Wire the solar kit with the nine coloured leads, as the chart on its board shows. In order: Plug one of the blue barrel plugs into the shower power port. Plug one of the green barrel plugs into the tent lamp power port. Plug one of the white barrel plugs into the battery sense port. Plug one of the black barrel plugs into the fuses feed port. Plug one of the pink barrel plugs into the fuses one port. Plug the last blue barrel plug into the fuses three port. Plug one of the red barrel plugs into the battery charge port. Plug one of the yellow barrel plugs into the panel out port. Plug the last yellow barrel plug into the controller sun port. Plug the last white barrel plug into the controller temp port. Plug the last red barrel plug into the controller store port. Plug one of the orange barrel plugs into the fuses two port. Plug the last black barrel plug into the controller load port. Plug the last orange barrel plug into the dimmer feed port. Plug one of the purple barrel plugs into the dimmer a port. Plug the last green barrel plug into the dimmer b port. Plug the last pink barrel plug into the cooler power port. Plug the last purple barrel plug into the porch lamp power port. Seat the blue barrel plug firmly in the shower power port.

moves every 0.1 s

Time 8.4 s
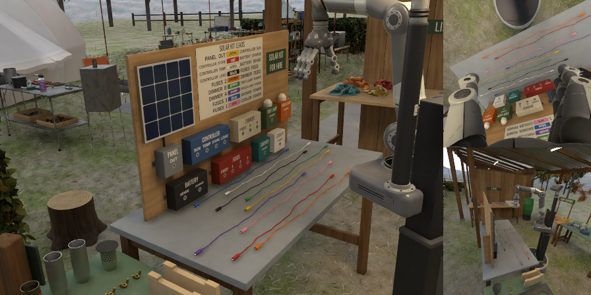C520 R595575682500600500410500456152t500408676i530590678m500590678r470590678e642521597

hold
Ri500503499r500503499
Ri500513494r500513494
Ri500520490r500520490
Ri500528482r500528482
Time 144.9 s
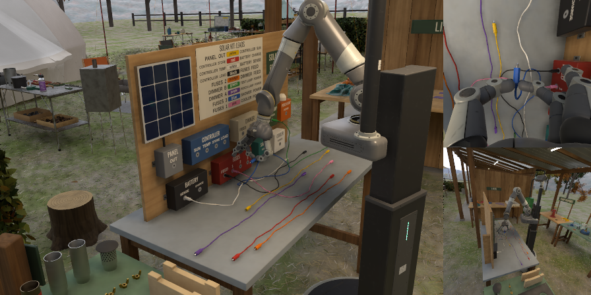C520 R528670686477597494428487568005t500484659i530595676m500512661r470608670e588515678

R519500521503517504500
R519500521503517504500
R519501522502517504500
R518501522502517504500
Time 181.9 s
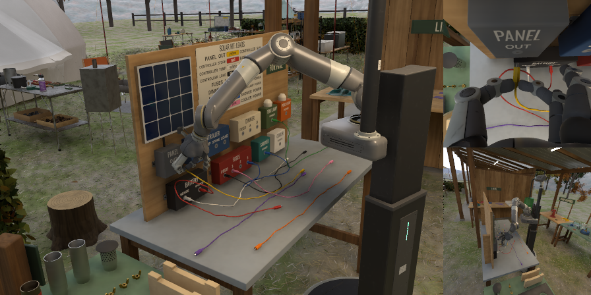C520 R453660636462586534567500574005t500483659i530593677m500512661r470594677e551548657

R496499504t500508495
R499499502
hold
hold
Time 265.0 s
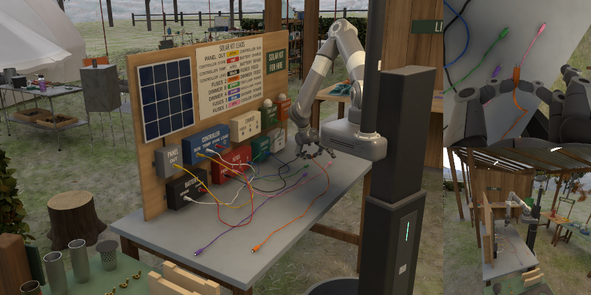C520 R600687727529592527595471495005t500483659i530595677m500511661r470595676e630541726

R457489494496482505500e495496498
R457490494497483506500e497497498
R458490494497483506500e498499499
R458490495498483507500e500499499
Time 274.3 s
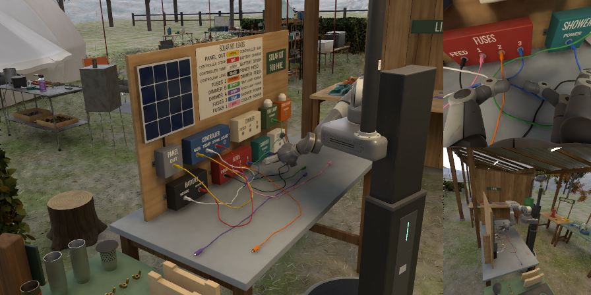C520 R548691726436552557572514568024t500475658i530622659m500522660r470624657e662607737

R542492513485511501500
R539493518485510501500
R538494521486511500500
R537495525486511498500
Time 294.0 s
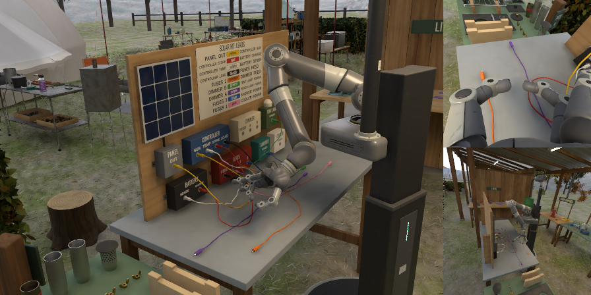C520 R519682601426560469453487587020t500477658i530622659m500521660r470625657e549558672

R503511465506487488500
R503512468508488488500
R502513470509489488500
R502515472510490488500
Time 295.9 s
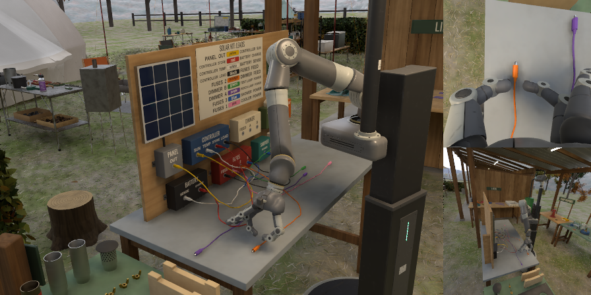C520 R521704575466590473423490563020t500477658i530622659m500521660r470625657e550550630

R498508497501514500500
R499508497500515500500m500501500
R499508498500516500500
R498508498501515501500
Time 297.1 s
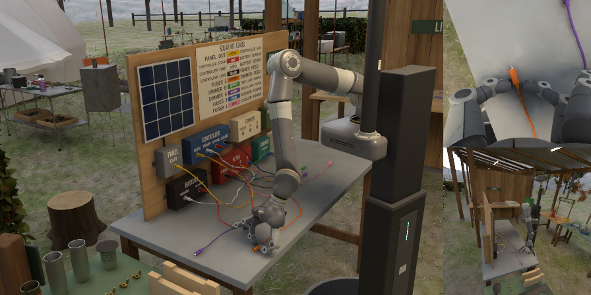C520 R520712573459590487449489585022t500477657i530622659m500522660r470625657e550557617

hold
R500502501t500504500i500503497m500495500
Rm500495500
Rt500503500m500495500
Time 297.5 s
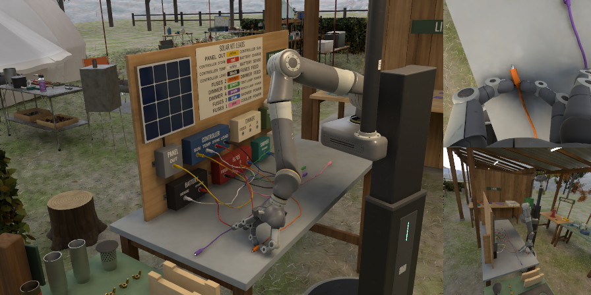C520 R520712573459590487449489585012t500481657i530621660m500516660r470625657e549558617

Rm500495500
Rt500503501m500499500
Rt500502498i500502498m500493496r500497502
Rt500507496i500499501m500486491r500493506
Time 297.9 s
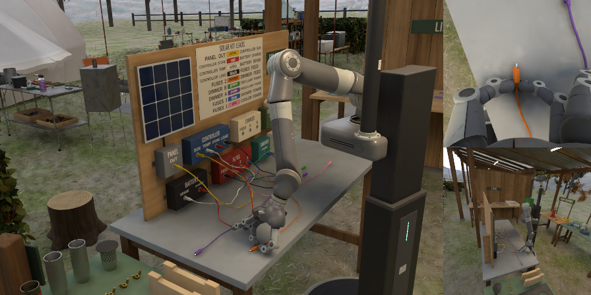C520 R520713573459590487449489585006t500483657i530621661m500513660r470624657e549558617

Rt500511493i500495504m500480486r500493506
Ri500493506m500481488r500492506
Rt500513493i500492506m500479487r500492506
Ri500493505r500492506
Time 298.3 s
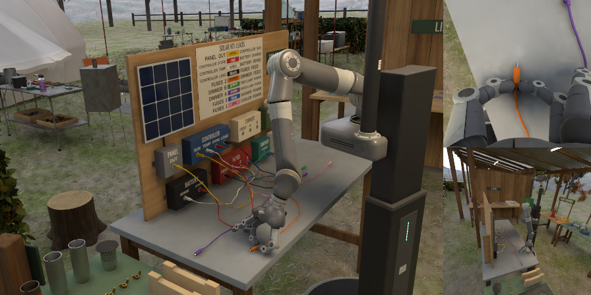C520 R520713573459590487449489585006t500483657i530616665m500512660r470616664e549558617

Ri500495503r500492505
Rr500492505
hold
Ri500503498r500492505
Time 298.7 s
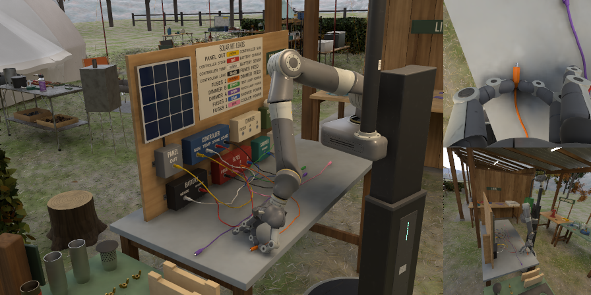C520 R520712573459590487449488585006t500483657i530604673m500512660r470613666e550557617

hold
hold
R500495500
R500487500r500492505
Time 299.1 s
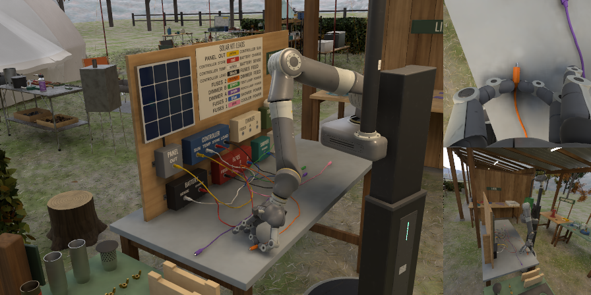C520 R520712573459590488449488585006t500483658i530604673m500512660r470610668e550556616

R500477500500501499500m500480487r500492505
R501469502502503498500t500510494m500484491r500492505
R501462509504506497500t500508495i500503498m500488493r500491504
R502460519505508497500t500510494m500486492r500492504
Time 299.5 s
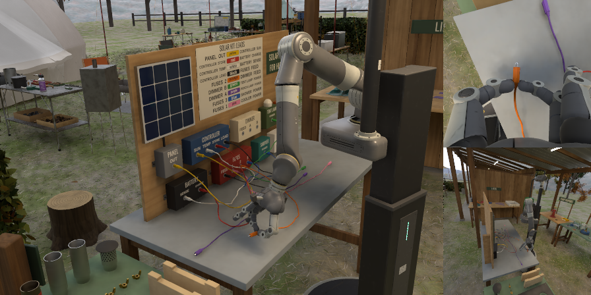C520 R520697576461592494454487588006t500483658i530604673m500512660r470598675e559543613

R503463530505509497500t500511493i500504497m500484490
R505470540506510497500t500512493m500482489
R505477546507511497500t500513492m500480488
R506483549507511497500
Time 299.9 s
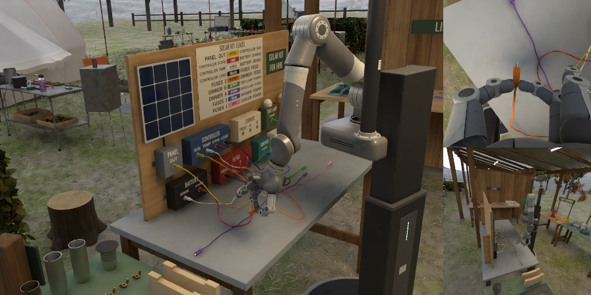C520 R522684594465593507467481593005t500483658i530602674m500512660r470595676e571528613

R506488550507511498500t500515491m500479487
R506490552507512499500
R507491551506512499500
R506492551505512500500
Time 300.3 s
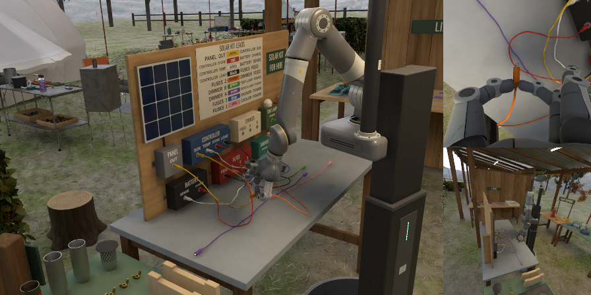C520 R524680617469593521484473595005t500483658i530602674m500512661r470595676e574523619

R506492551505512501500t500513492m500480488r500499500
R506491551505513502500t500511493i500505497m500483490
R506491550504513503500t500510494m500485491
R507491550503513504500t500511493m500483490
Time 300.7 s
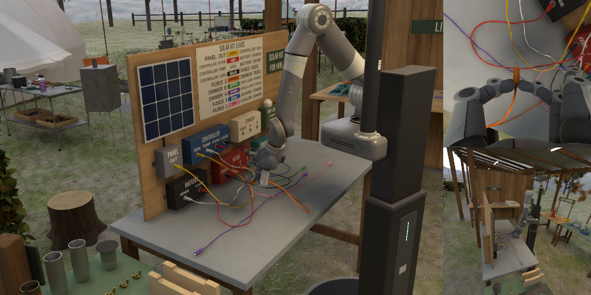C520 R526676637470590531501468595005t500483658i530604673m500512661r470594676e576520624

R507491550502512504500t500510494m500485491
R506491551501512505500t500509494m500486492
R506491551500513506500t500508496m500488494r500499501
R506491551499513506500t500507496m500489494
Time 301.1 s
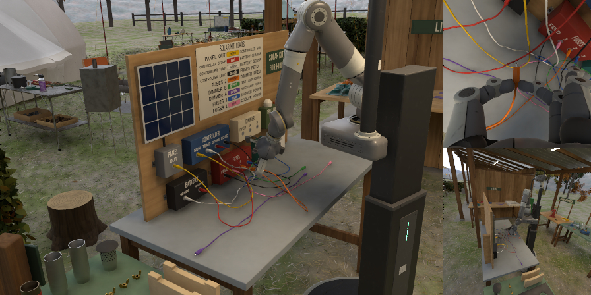C520 R529672663470588538524469592005t500483658i530605672m500512661r470594677e577517632

R507491550499512506500r500501500
R507491551498512506500i500502498r500501500
R506490551497511507500
R506490551496511507500
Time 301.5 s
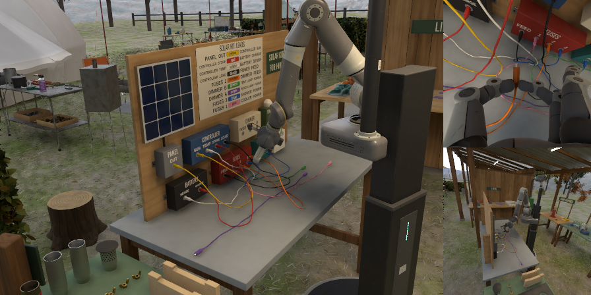C520 R531668686468586539543476587005t500483658i530603674m500512661r470595677e580514646

R507491551495511507500
R506491551495511507500
R506491549495510507500
R505491545495509506500
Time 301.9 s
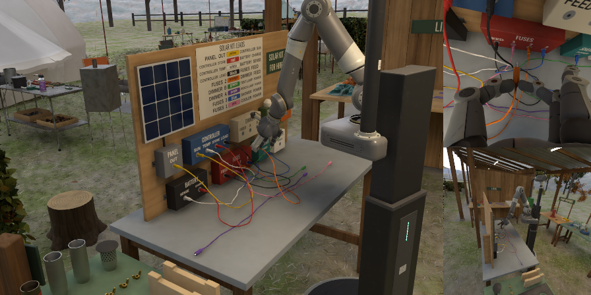C520 R533664708466586538559488580005t500483658i530601674m500512661r470595677e586512664

R504491545495508506500
R503492546494507506500
R501493544495506504500
R497493540497504503500
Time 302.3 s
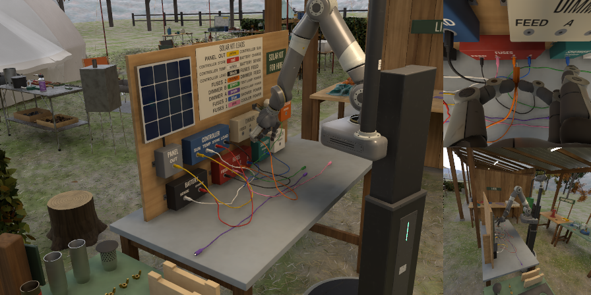C520 R534660728464587534567499574005t500483658i530601674m500512661r470594677e595512678

R493495531
R491497523
R490498516
R490499510
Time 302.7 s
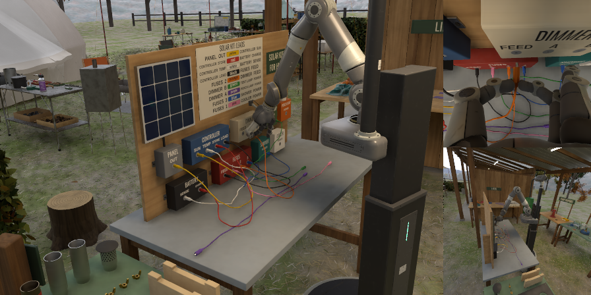C520 R530659736463587534568500574005t500483658i530601674m500512661r470594677e595514683

R493500505
R498500501
hold
hold
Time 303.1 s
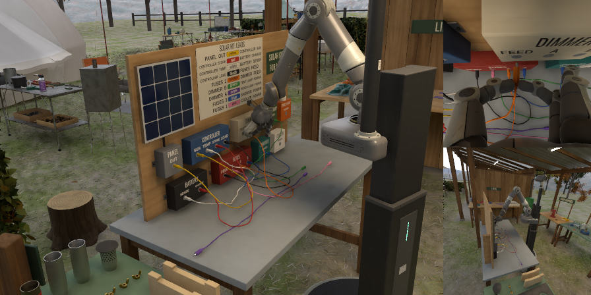C520 R528659738463586534568500574005t500483658i530601674m500512661r470594677e594514683

hold
hold
hold
R498501503499499499500
R495502506498499498500
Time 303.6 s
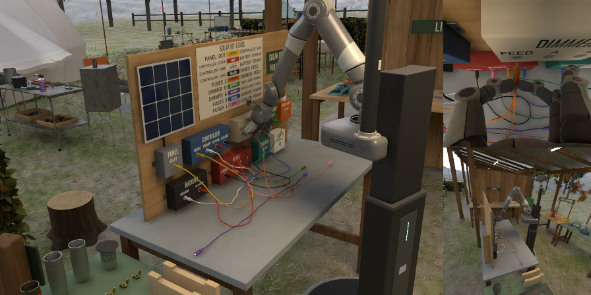C520 R528659739464587533567500574005t500483658i530601674m500512661r470594677e593515683

R494502506498499499500
R495500504
R498499502
R498499501
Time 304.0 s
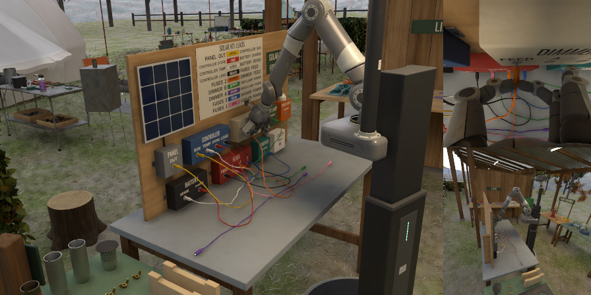C520 R526660740464588532567500575005t500483658i530601674m500512661r470594677e592516684

hold
R499500501t500508495
Rt500509494m500486492r500500499
Rt500510494m500484491
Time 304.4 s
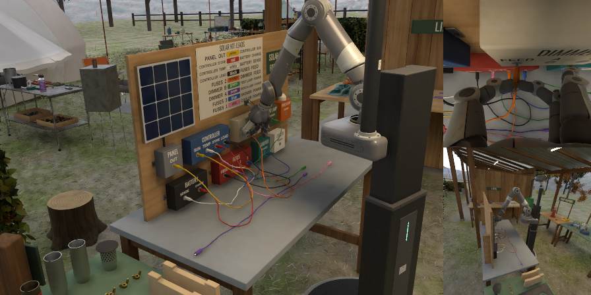C520 R526660740464588532567500575005t500483658i530601674m500512661r470594677e592516684

Rt500512493m500482489
Rt500515490i500507496m500477485r500501499
R499499502t500519487m500471479r500501500
R499498504
R499497505t500520487m500470478
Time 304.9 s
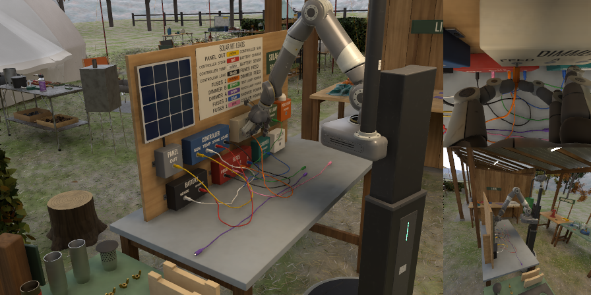C520 R526660740464588532566500575005t500483658i530606672m500512661r470595676e592516684

R499497506
R498498506
R497499507
R496499507
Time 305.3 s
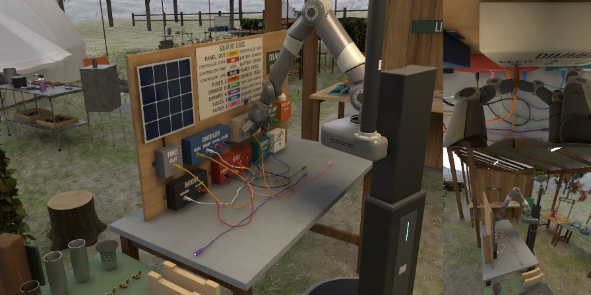C520 R525659741464588531566500575005t500483658i530607671m500512661r470595676e592516684

R498500505
R501500502
R502500501
R502501500502500502500
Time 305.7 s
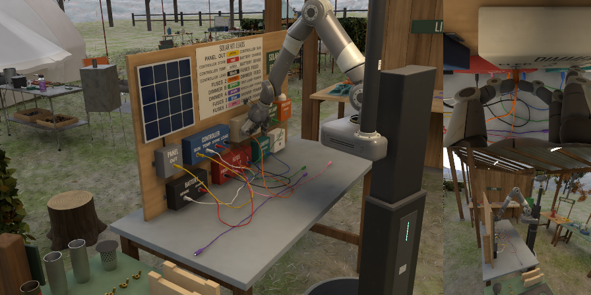C520 R525659742464588532566500575005t500484658i530607671m500512661r470595676e592516684

R502501500505500505500
R502501500505500506500
R502500500505500506500
R500501499505499506500t500516491i500501499m500476484r500499500
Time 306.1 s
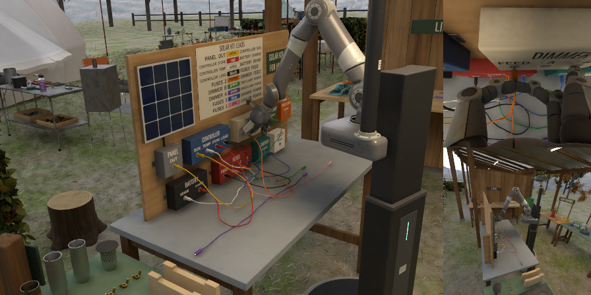C520 R526659742457582538566500575000t500488655i530607671m500505657r470595676e597516690

R500501499505499506500
R500500500504500505500
Rm500475483
Rt500516490m500475482
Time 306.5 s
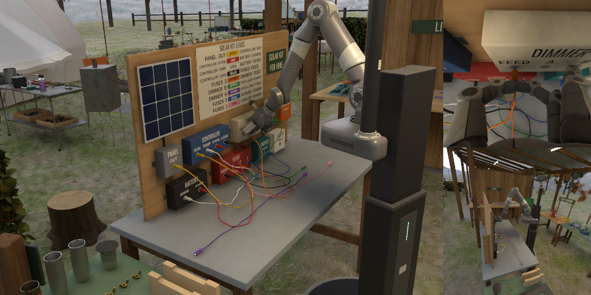C520 R525659742451577542566500575000t500489656i530603673m500505658r470594676e600518694

R500500500
Rt500513492i500501499m500478485r500494503
R501500499t500511493i500502499m500482487r500493503
R504499496t500505496i500506496m500490493r500503499
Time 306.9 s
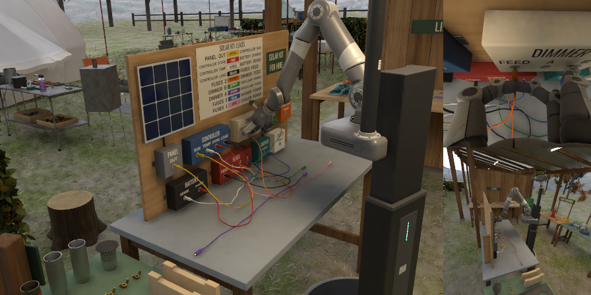C520 R525659742451577542566500575000t500489656i530601674m500505658r470592677e600518694

R509498493t500494500i500514490m500506499r500520490
R514498488496499497500t500486501i500520485m500517502r500527486
R518499484491498495500t500493502i500519485m500512503r500526483
R517500484489497493500t500488502m500516503r500518486
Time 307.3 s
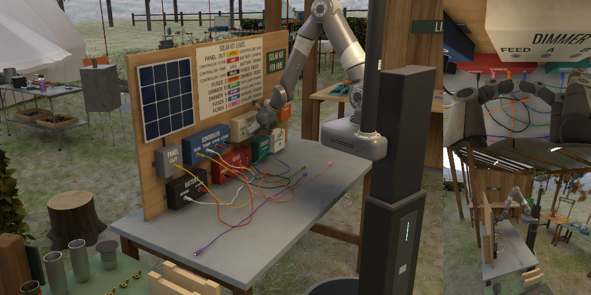C520 R531658736454581536565503576013t500480657i530614666m500516659r470615665e604514692

R516502485487497491500t500485501i500509493m500517501
R515503484486497491500t500480505i500507494m500521506
R514503484486497491500i500507494
R514503485488497492500m500509504
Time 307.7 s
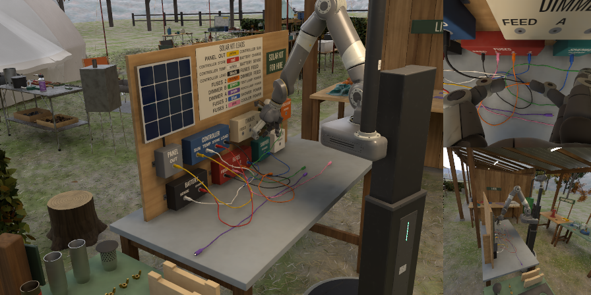C520 R539660729464592518562509578050t500463661i530621660m500537664r470619662e606512689

R512503486490497494500t500496502i500504496
R509503489492498495500i500502498
R506502492495499497500m500499500r500503497
R503501496497499498500i500503497m500499500
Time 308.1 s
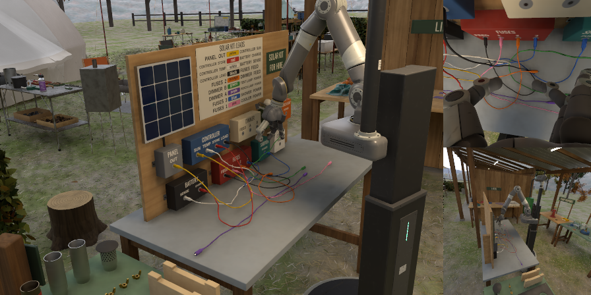C520 R543661724471595506561514578057t500459663i530622659m500539665r470619662e607512689

R501500499t500501500
R500500500500500500500r500503497
hold
hold
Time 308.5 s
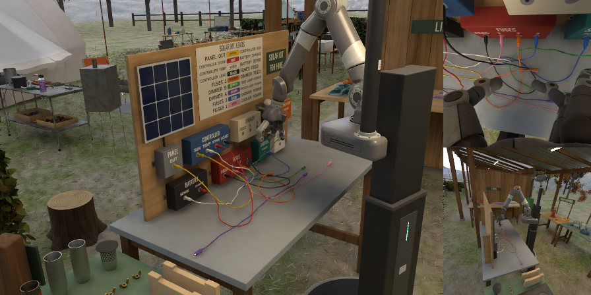C520 R543661723471596505560514578055t500460663i530622659m500539665r470616665e607512689

Rr500506495
hold
Rr500506495
Rr500505496
